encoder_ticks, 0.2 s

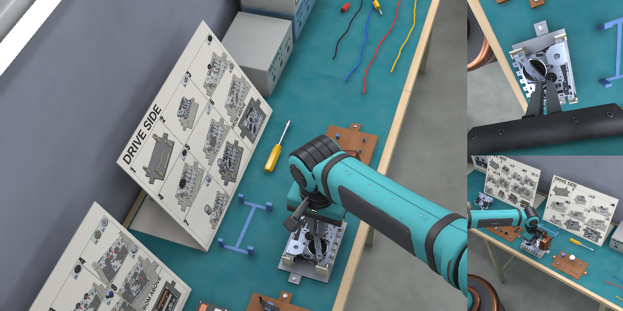R joints 17 -2 114 0 68 59, 589 -156 845, 0 0 -100, 97 25 0, 7. Camera 178 419 2014, 45 -42 -79, -77 -63 -10
2236,2024,3349,2051,2817,2715,7

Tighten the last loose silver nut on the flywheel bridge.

2236,2023,3350,2047,2821,2944,4
